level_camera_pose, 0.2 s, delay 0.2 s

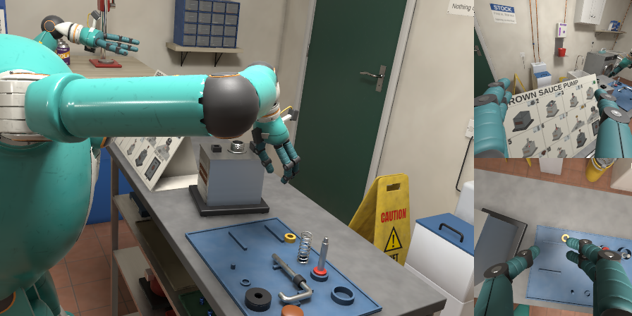R 135 386 961, 31 93 20, 64 -5 -77, 41, tips 0 -29 146, 12 28 147, -12 28 146. L -317 209 1422, 99 17 -1, -1 1 -100, 126, tips 0 75 145, 12 -74 147, -12 -74 147. Base. Camera 559, 4 35 93, 100 -10 0
R534597490531593520564495423041t500500500i500500500m500500500 L421552606599517499499501400126t500500500i500500500m500500500 B500500500

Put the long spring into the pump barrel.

R546606470518598510553499416040t500499499
